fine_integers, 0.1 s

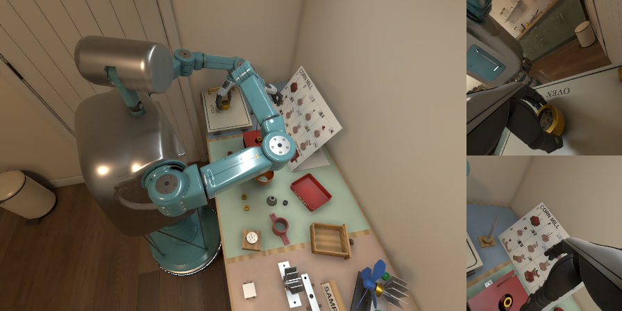R 539 16 1041, 0 0 -100, 100 0 0, 96, tips 15 -12 123, 21 106 124, 4 106 125. L 503 342 834, 0 0 -100, 94 35 0, 66, tips 15 -6 124, 21 -87 126, 4 -87 126. Base. Camera 112 -544 1666, 25 53 -81, 88 -48 -4
53947,1613,104067,22214,22214,-18,9600,1501,-1200,12308,2122,10562,12426,404,10631,12533,50285,34159,83435,17862,25812,-44,6573,1495,-620,12439,2131,-8686,12553,380,-8701,12554,0,0,0

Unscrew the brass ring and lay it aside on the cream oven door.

53946,1587,104081,22217,22213,-14,9600,1500,-1198,12308,2123,10560,12426,403,10630,12534,50301,34148,83435,17795,25862,-10,6105,1495,-970,12439,2131,-8386,12553,380,-8351,12554,-13,4,-2
